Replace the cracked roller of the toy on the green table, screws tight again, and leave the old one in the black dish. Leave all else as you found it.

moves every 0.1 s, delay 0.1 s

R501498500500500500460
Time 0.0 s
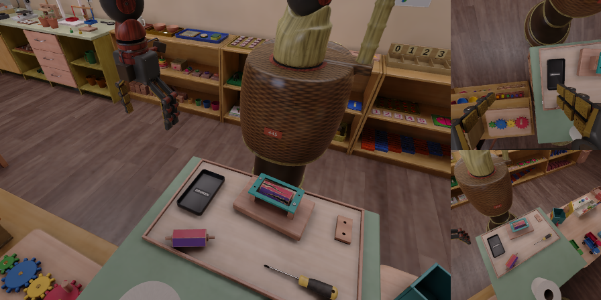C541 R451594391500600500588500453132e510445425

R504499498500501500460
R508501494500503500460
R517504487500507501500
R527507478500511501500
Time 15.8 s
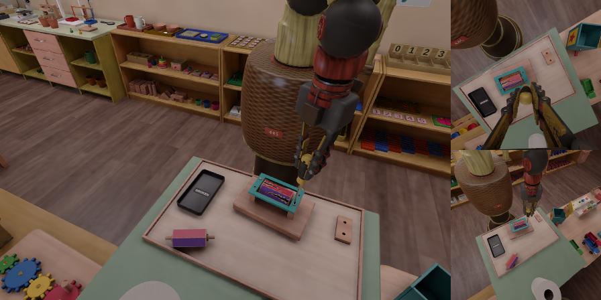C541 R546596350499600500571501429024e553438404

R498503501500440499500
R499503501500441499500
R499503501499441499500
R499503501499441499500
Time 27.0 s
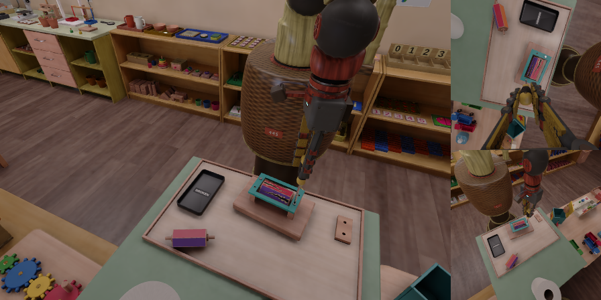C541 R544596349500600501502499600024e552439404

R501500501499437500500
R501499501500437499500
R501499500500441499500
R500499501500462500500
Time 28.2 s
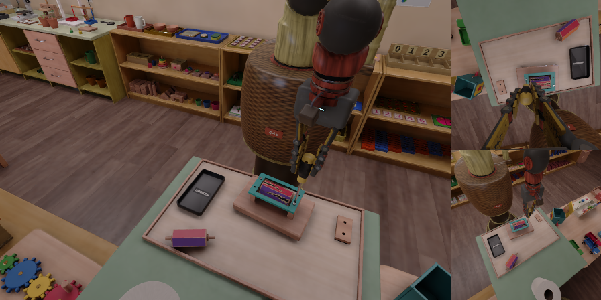C541 R545595348500600500423500564024e553438405

R499499502500562500500
R499498502500562501500
R499499503500562501500
R500499503499562500500
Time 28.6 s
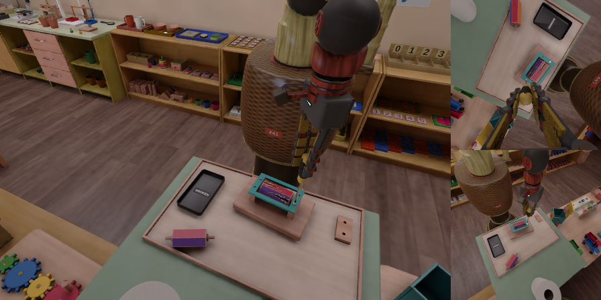C541 R545595348500600501501499600024e552438405

R500498503499562500500
R500498502500562500500
R500498502500561500500
R501499502500561500500e500500495
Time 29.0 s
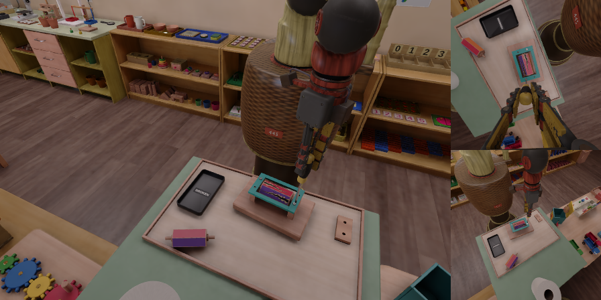C541 R545595349500600500579500562024e553438406

R501498502500562500500
R501498502500562500500
R501499502500562500500
R501498501499562500500
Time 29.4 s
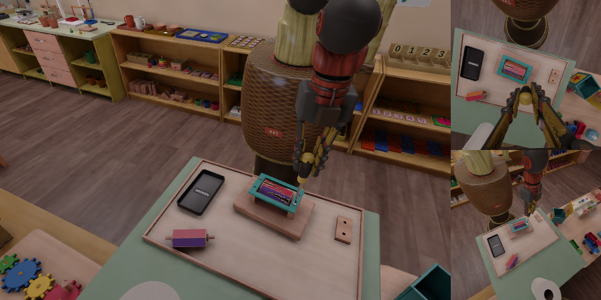C541 R545595349500600501597500477024e553437405

R501498500499562500500
R501498500500562500500
R501499500500562500500
R500499500500562500500
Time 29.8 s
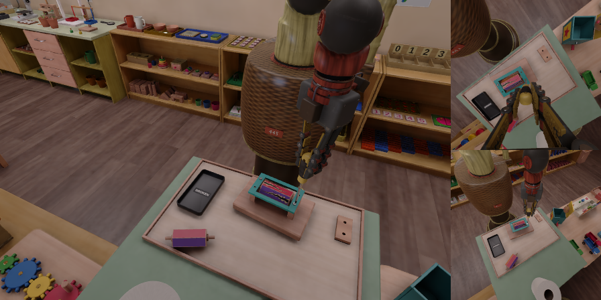C541 R546595349500600501543501410024e553438405

R500499500500562500500
R499502500499562500500
R499504500499554501500
R500503502500512500500
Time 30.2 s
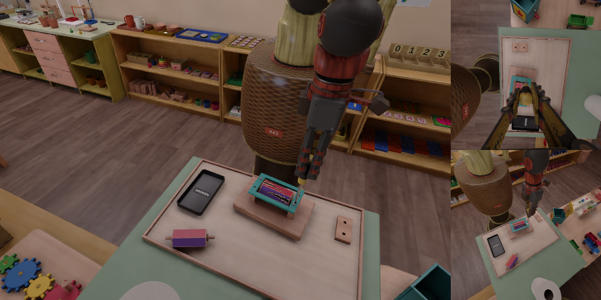C541 R546596348500600500457500410024e553438405

R500503503500467500500
R500503504500443500500
R499503504500437500500
R499503504500436500500
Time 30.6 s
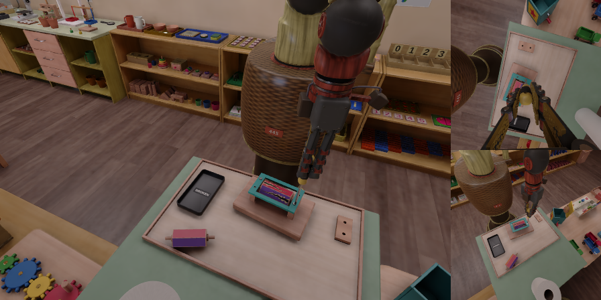C541 R546596349500600500499500400024e553438404

R498503503500437500500
R498503503500437500500
R498503503499437500500
R498503502499437501500
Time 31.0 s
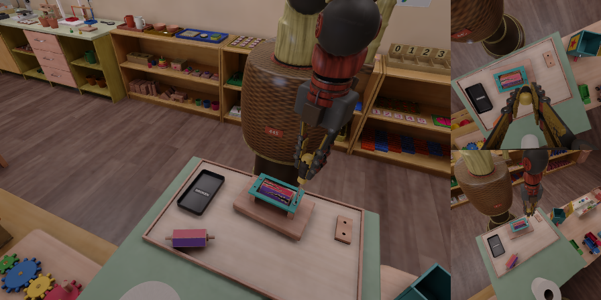C541 R546595349501600501578500437024e552438404

R498503502499436501500
R499503502500436500500
R499502502500437500500
R499501501500437499500
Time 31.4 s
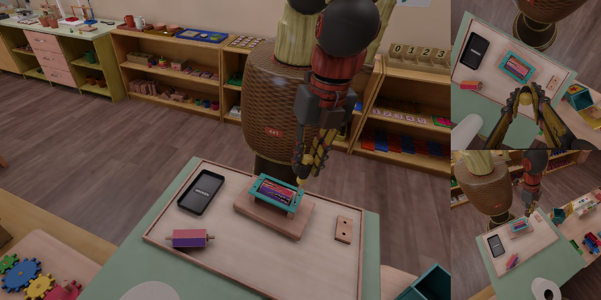C541 R545596349499600501598500522024e552438404

R499501501500437499500
R500501501500437499500
R500501501500437499500
R500500501500436500500
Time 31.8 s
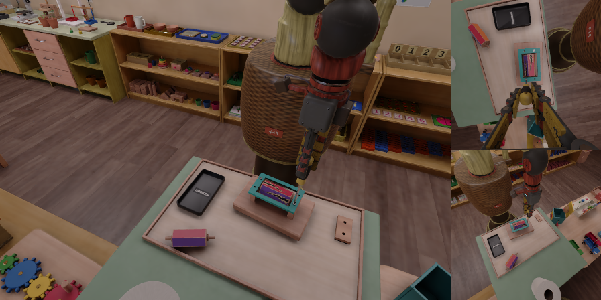C541 R545596349500600501544500590024e552438404

R500500501500437499500
R500500501500437499500
R500500501500437500500
R501500501499437500500
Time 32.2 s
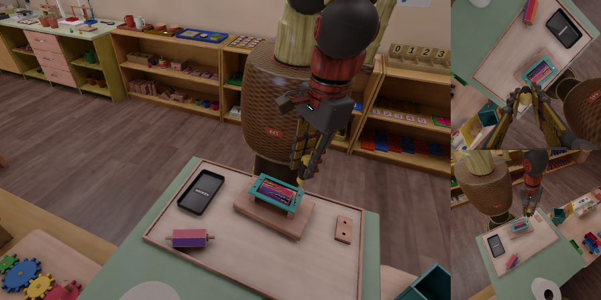C541 R545596348500600501457499590024e552438404

R501500501499441500500
R501500501500462500500
R500500501500484500500
hold
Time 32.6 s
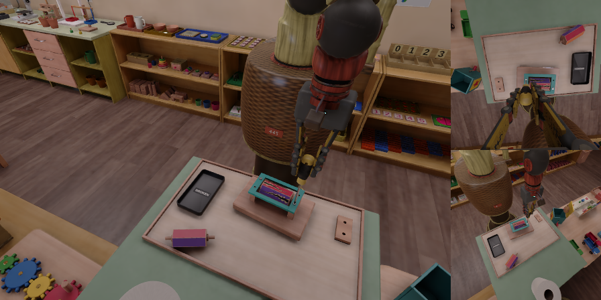C541 R545596348499600501411499545024e552438404

hold
R499496501499499500500
R499492501499502500500
R499492501499523500500
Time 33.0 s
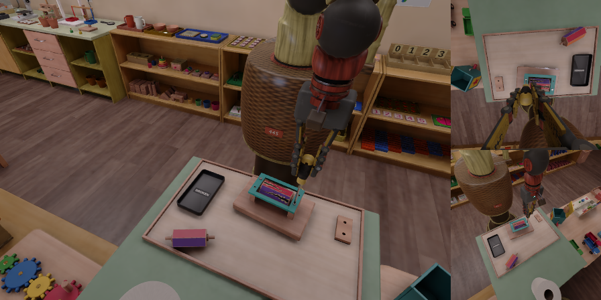C541 R545596348500600500410500543024e552438404

R499496502500547500500
R499499503500559500500
R499499502500561500500
R499499502500562500500
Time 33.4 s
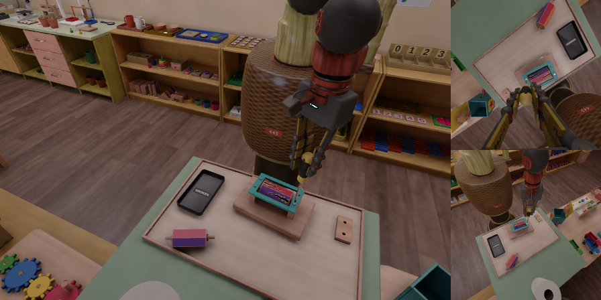C541 R545594348500600500456500590024e552437405

R500499502500562500500
R500499502500562500500
R500498502500562500500
R500498502500562500500
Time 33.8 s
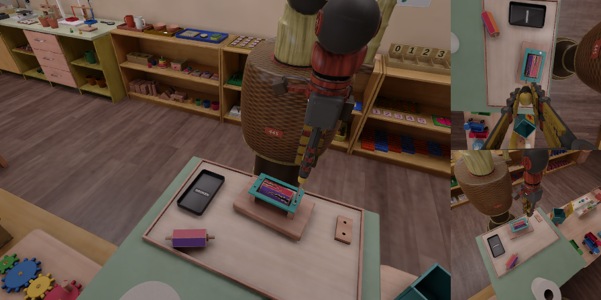C541 R545595349500600500543500591024e552438405

R500498502500562501500
R500498502500562501500
R501498502500562500500
R501499502499562500500
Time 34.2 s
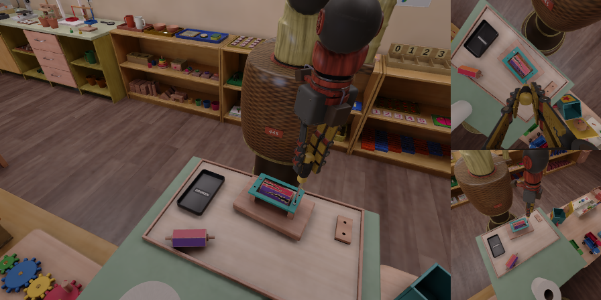C541 R545594349499600501597500523024e553437405

R501499501499562500500
R501498501500562500500
R500498501500562500500
R500498501500562500500
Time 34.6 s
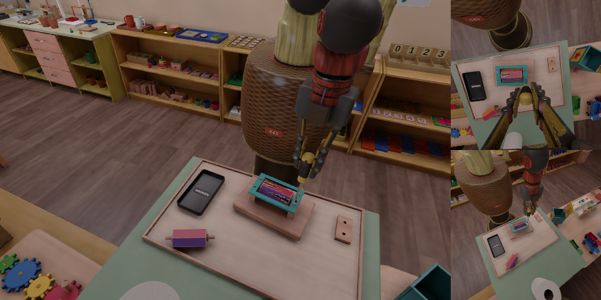C541 R546594349500600501579501438024e553437406

R500499500499562500500
R500499500499562500500
R500499500500561500500
R500502501500561500500
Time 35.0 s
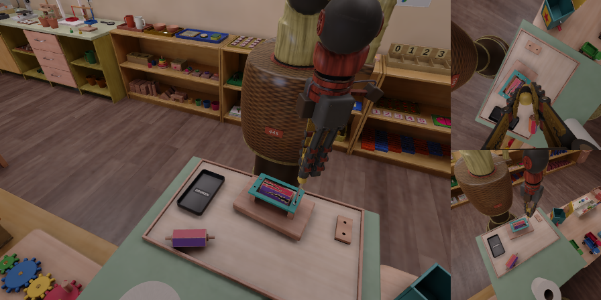C541 R546595349500600500501500400024e553438405

R500504501500554500500
R500503502500513500500
R500502503499467500500
R500502504499442500500
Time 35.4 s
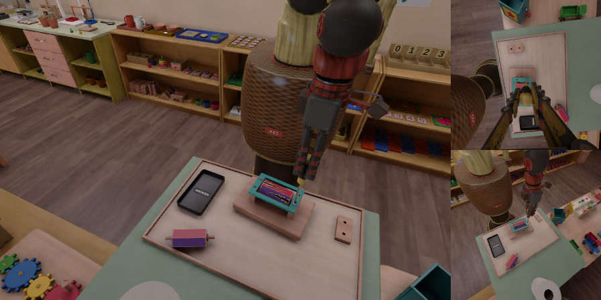C541 R546595348500600501459501409024e553438404

R500502503500437500500
R499502503500437500500
R499502502500437500500
R498502503500437500500
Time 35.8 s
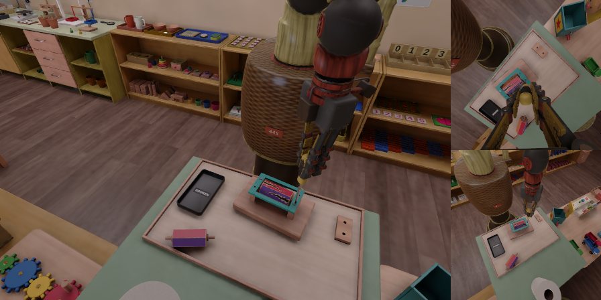C541 R546595349500600501544500410024e553438405

R498502503500437500500
R498502503499437500500
R498502502499436500500
R499502502500436501500
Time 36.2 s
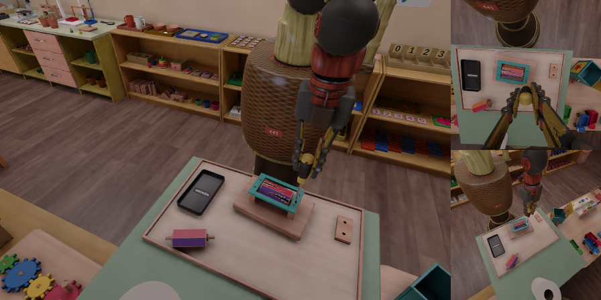C541 R545595349501600500598499478024e552438405

R499502502500437501500
R499502501500437500500
R499500501500437499500
R499500501500437499500
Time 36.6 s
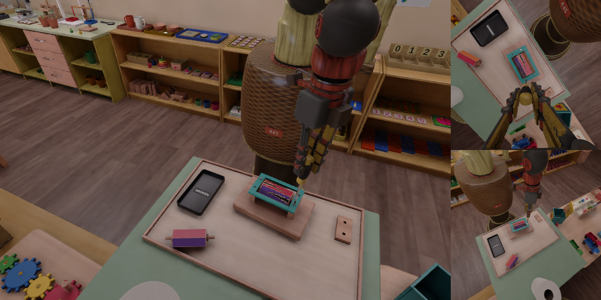C541 R545596349500600501577500563024e552438405

R500500501500437500500
R500500501500437500500
R500499501500437500500
R500499501500438499500
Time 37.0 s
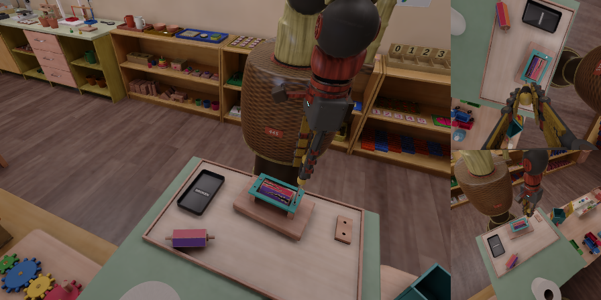C541 R545596349500600500498500600024e552438404

R500499501500438500500
R500499501500438500500
R500499501500442500500
R500499501500463500500
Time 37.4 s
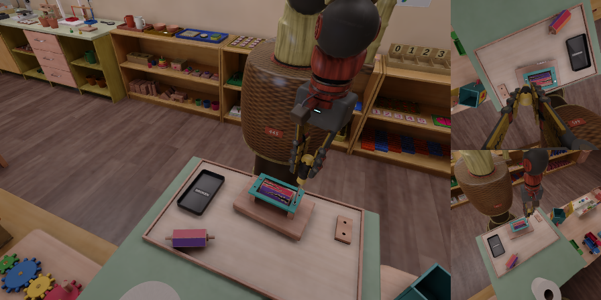C541 R545596348500600500421500561024e552438404

hold
hold
hold
R500496501499499500500
R500493501500502500500
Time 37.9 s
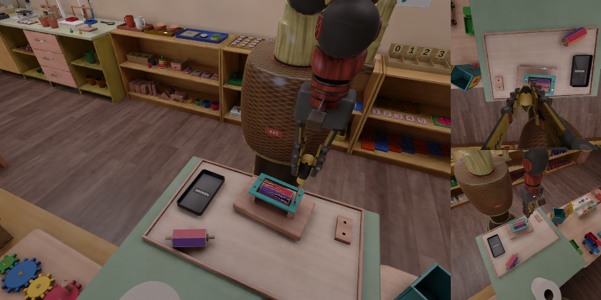C541 R545596348500600501409500542024e552438404

R499493500500524500500
R499497501500547500500
R499499501500559500500
R499499502500562500500
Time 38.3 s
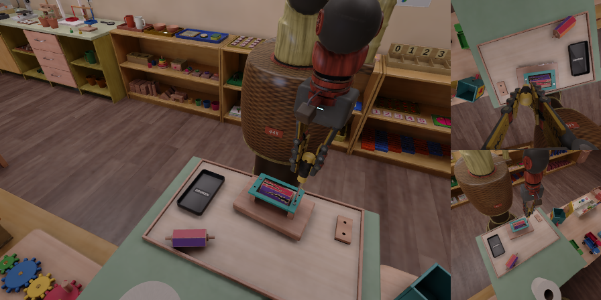C541 R545594348500600500428500569024e552438405

R499498502500562501500
R500498502500562501500
R500498502499562501500
R500499502499562500500
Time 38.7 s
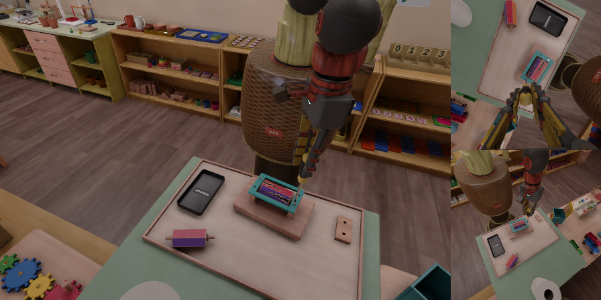C541 R545595349500600501509499600024e553438405

R500499502500561500500
R500498501500562500500
R500498501500562500500
R500498502500562500500
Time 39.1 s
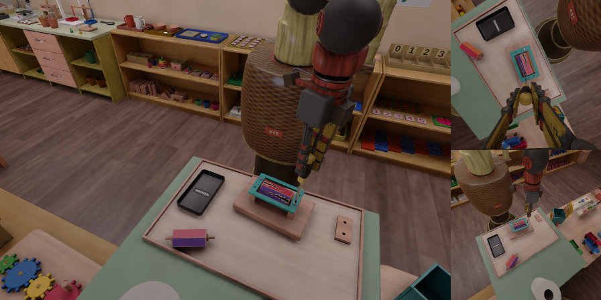C541 R545595349500600501583500555024e553438405

R500498502500562500500
R500498501499562500500
R500499501499562500500
R500499501500562500500
